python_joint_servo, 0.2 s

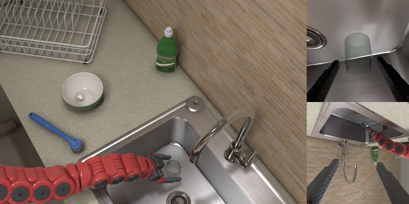R joints -12 15 14 18 89 -31 -56, 647 90 1095, 12 92 -38, -99 15 5, 80. L joints 73 12 -21 8 -36 -10 1, 644 567 800, 57 43 -70, -60 80 1, 80. Torso joints 759. Camera 679 31 2101, -11 52 -85, 97 25 2
right.servo_j([-0.215, 0.263, 0.252, 0.315, 1.555, -0.538, -0.985])
right.gripper.move(0.080)
left.servo_j([1.275, 0.202, -0.371, 0.136, -0.623, -0.182, 0.016])
left.gripper.move(0.080)
torso.move(0.759)

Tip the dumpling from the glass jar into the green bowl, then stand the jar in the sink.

right.servo_j([-0.216, 0.263, 0.252, 0.314, 1.554, -0.538, -0.986])
left.servo_j([1.319, 0.132, -0.483, 0.247, -0.673, -0.275, -0.274])
